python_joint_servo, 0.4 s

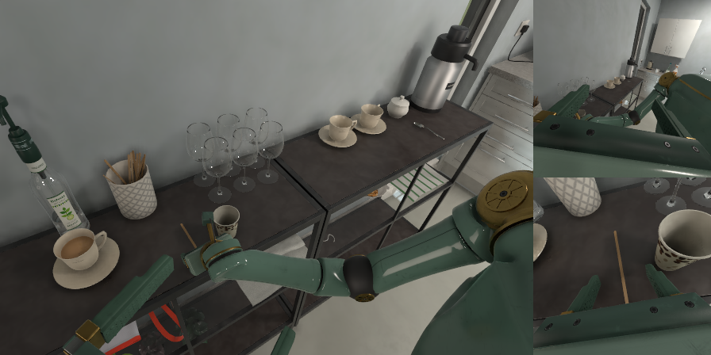R joints 35 -2 -11 75 -4 -96 -99, 612 -275 35, 50 -50 -71, -69 -73 3, 80. L joints 67 18 -21 90 -90 99 -72, 440 40 472, -28 -96 -7, -96 29 -8, 110. Torso joints 423. Camera 391 146 730, 11 -72 -69, -98 -20 5
right.servo_j([0.608, -0.032, -0.191, 1.311, -0.063, -1.668, -1.726])
right.gripper.move(0.080)
left.servo_j([1.173, 0.318, -0.373, 1.565, -1.563, 1.732, -1.254])
left.gripper.move(0.110)
torso.move(0.423)

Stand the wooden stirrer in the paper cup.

right.servo_j([0.617, -0.012, -0.197, 1.265, -0.058, -1.617, -1.724])
left.servo_j([1.174, 0.318, -0.373, 1.564, -1.562, 1.733, -1.256])
